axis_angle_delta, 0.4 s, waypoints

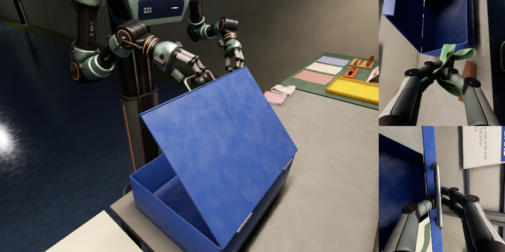R 479 -179 1238, 84 33 -43, 46 0 89, 0, tips 0 -7 144, 12 4 146, -12 3 146. L 377 172 1145, 57 -47 -68, -76 0 -64, 0, tips 0 8 147, 12 -6 148, -12 -7 148. Base. Camera 866 -637 1458, -58 62 -54, 73 69 0

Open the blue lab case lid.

right position: 2.0 0.0 2.2; rotation: 0.00 0.92 -0.40 1.3; thumb: 0.0 0.8 -0.3; index: 0.0 -0.6 -0.3; middle: 0.0 -0.6 -0.3
left position: 0.1 0.0 0.0; thumb: 0.0 -1.9 -0.9; index: 0.0 1.5 -0.7; middle: 0.0 1.4 -0.6
base: 0.0 0.0 0.0
